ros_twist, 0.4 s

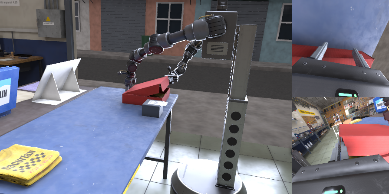R 385 -127 932, -3 100 1, 99 3 -12, 5. L 669 -7 853, 20 -23 -95, 3 -97 24, 80. Base. Camera 11 1652 1331, 28 -92 -28, -95 -31 4

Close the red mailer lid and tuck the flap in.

right_twist: {linear: {x: -0.011, y: 0.002, z: 0.003}, angular: {x: -0.01, y: 0.41, z: 0.00}}
right_gripper: {position: 0.019}
left_twist: {linear: {x: 0.000, y: 0.000, z: 0.000}, angular: {x: 0.00, y: 0.00, z: 0.00}}
left_gripper: {position: 0.080}
cmd_vel: {linear: {x: 0.000, y: 0.000}, angular: {z: 0.000}}
